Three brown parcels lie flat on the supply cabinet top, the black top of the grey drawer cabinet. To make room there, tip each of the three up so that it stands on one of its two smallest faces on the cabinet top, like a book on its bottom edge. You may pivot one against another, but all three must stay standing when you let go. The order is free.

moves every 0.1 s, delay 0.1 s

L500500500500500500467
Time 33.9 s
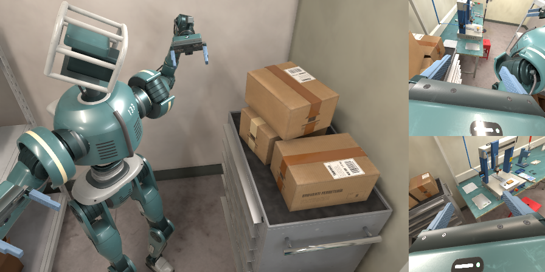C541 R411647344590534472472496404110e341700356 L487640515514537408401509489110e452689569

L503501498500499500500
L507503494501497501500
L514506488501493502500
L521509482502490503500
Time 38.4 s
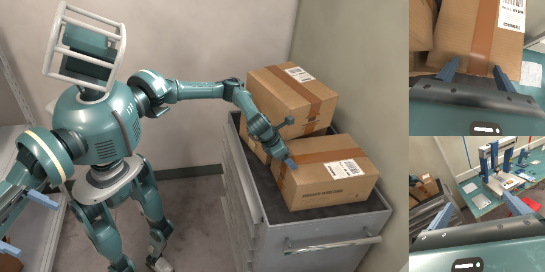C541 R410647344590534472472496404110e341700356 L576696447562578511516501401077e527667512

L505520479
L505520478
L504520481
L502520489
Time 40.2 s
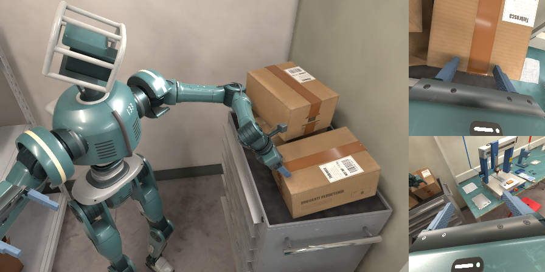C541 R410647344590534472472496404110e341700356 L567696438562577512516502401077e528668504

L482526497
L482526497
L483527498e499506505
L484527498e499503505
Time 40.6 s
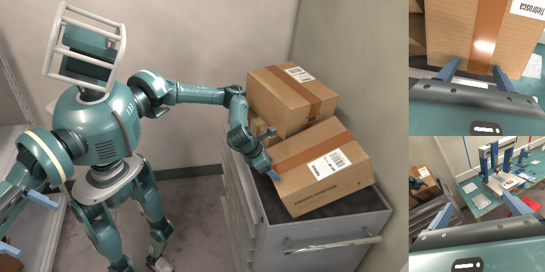C541 R410647344590534472472496404110e341700355 L558700436561578512517502401077e528669503

L486527499e499502505
L486523499e499503504
L485518498e499505501
L486517497e500501500
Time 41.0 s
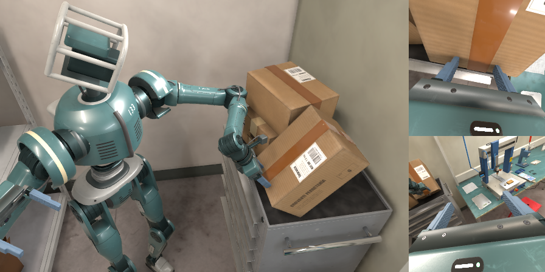C541 R411647344590534472472496404110e340700355 L551708435560579511516501401077e528671503

L490517498e500498499
L496515499499500500500
L506510500
L516505502500500499500
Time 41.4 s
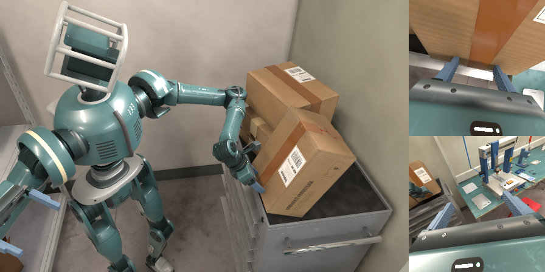C541 R411647344590534472472496404110e341700356 L549714435560579510516500401077e528671503

L525502504
L530502505500500499500
L531501505500500498500
L530501505
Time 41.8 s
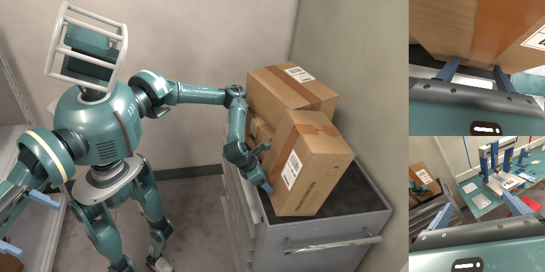C541 R411647344590534472472496404110e341700356 L561715437561578510516500401077e528670506

L530501505
L529502504500500499500
L530502504500500498500
L529503504500500498500
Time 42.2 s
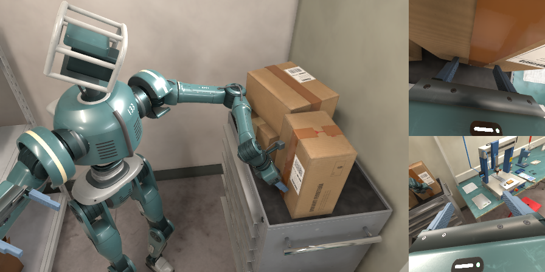C541 R411647344590534472472496404110e341700356 L573715438562577510516500401077e528670507

L530503505
L530502505500500499500
L530502505500500498500
L529503504
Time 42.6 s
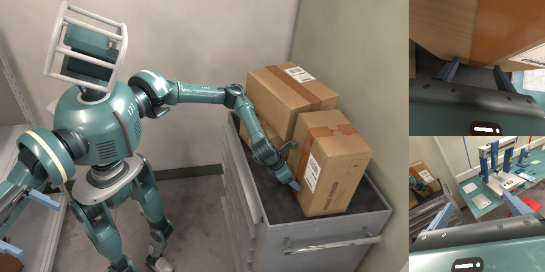C541 R411647344590534472472496404110e341700356 L585716441564576511516500401077e528670506

L530504504500500499500
L528504504
L520505503500500499500
L510507501500500498500
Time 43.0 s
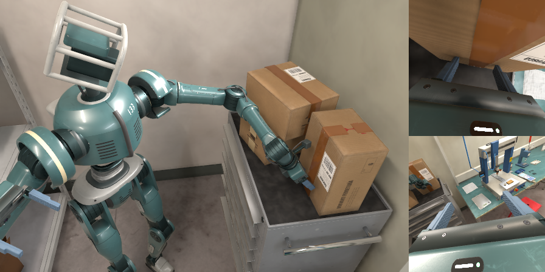C541 R411647344590534472472496404110e341700356 L596717442565575511516500401077e528670504

L502509500
L500507500500500499500
L504486500500500498500e501490502
L510465501500500497500
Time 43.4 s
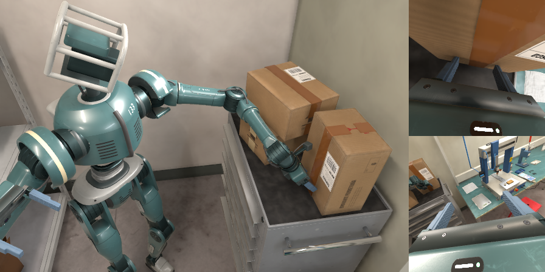C541 R411647344590535472472496404110e341700356 L597717443566574511516500401077e528670503

L515450502500500497500
L515447503500500497500
L514446502501500496500
L511449502501500496500
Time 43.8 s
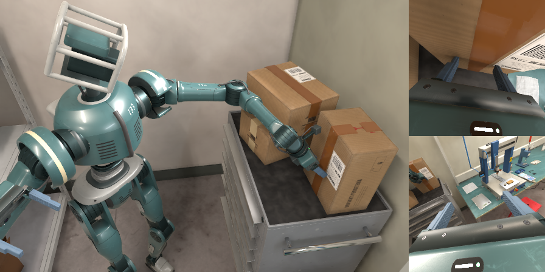C541 R411647344590534472472496404110e341700356 L603696444570571512517500401077e529662503

L506452501501500497500
L502457500501500497500
L495467498500500496500
L488479498500500496500
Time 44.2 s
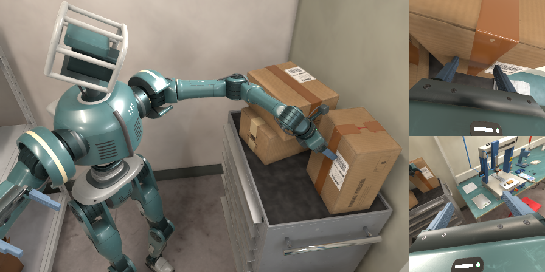C541 R411647344590534472472496404110e341700356 L604677444573567512516500401077e529655502

L483493498501500496500
L480504497501500497500
L481511497501500497500
L485515498
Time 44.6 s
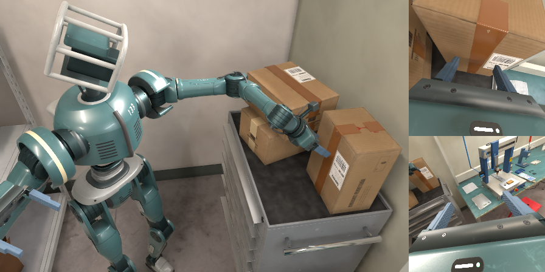C541 R411647344590534472472496404110e341700356 L596677442576563513516500401077e529656505

L494521499500500499500
L504525501500500499500
L510528501
L513528502
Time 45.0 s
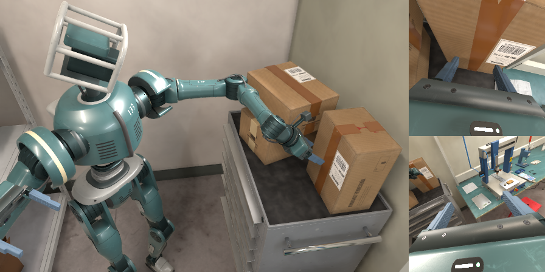C541 R411647344590534472472496404110e341700356 L596687442577562513516500401077e529660506

L522533503
L532536505e500509493
L538529506
L538518505
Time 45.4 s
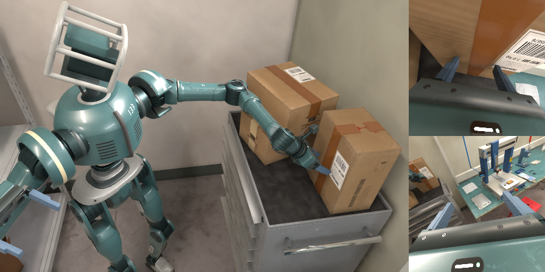C541 R411647344590534472472496404110e341700356 L608700444577562513516500401077e529664502

L531510505
L520503503
L506498501
L495494500
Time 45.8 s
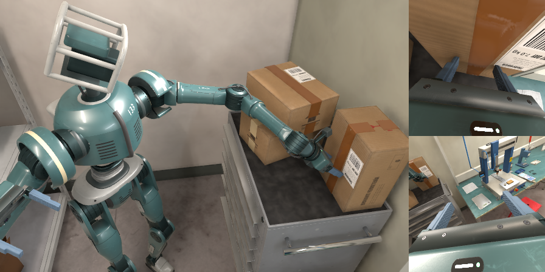C541 R411647344590534472472496404110e341700356 L617703446577562513516501401077e529665498

L488492498
L486492498
L491495498
hold
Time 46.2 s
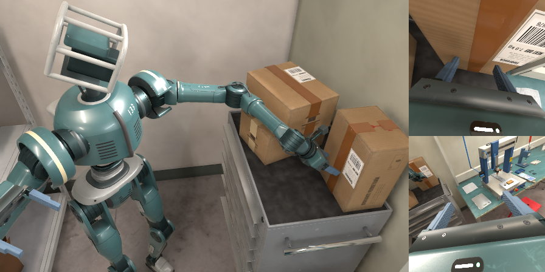C541 R411647344590534472472496404110e341700355 L612700445578562513516500401077e529664501

L500500500
hold
L499500500500500500460
L495498500500498500460
L489496500499495501460
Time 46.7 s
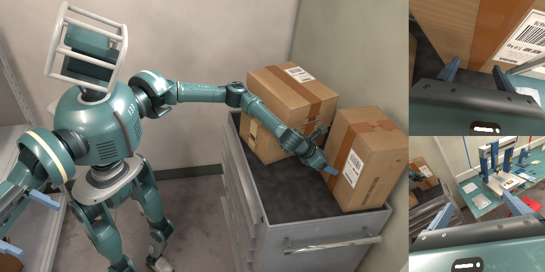C541 R411647344590534472472496404110e341700355 L611700445577562514517500402065e529664501

L481494500499491502460
L473494501498488503460
L465496504498485503460
L460500509498483504462
